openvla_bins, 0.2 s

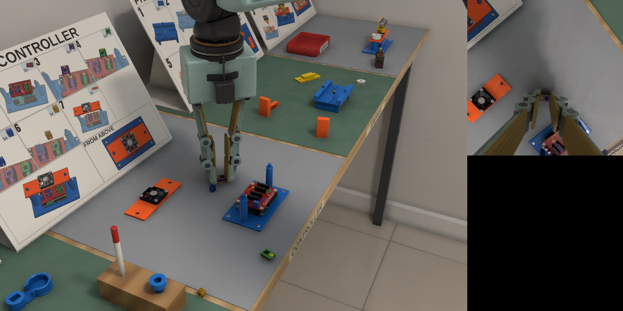R -25 25 997, 1 84 54, 97 -13 19, 19. Camera 587, -1 -84 -54

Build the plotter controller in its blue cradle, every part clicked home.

130 122 122 135 128 136 0
